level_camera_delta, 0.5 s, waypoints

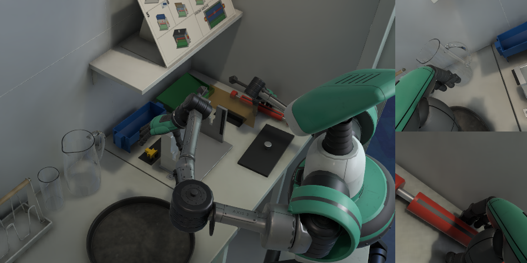R 324 1341 1540, 2 100 4, 57 -4 82, 53, tips 16 21 126, 21 85 127, 4 92 125, -12 94 122, -27 92 108. L -38 1123 1115, 0 100 0, 94 0 -33, 96, tips 15 12 123, 21 -106 124, 4 -106 125, -13 -107 122, -28 -104 102. Base. Camera 1360, 4 69 72, 100 -6 0

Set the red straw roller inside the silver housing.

R501501503500500500505t499484498i500498497m500490501r500489500l498496501 L500500500 B500500500
